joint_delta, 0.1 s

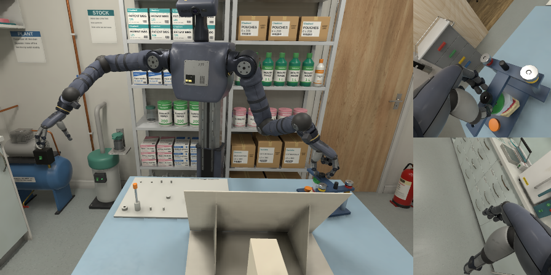R joints -4 86 -17 101 -131 43 -123, 475 -541 185, 0 0 -100, 91 -42 0, 96, tips 15 -12 123, 21 106 124, 4 106 125, -13 107 122, -28 104 102. L joints -15 17 43 117 -7 -94 52, 265 590 135, 0 0 -100, 0 -100 0, 29, tips 15 -25 124, 23 -69 125, 6 -69 125, -10 -41 65, -22 -39 60. Torso joints 920. Base. Camera 1217 436 615, -88 -30 -37, -33 94 1

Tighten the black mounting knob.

R499501500501500499502500t500500500 L503503499497505498496479t500489500i500511500m500510500r500500500l500500500 B500500500
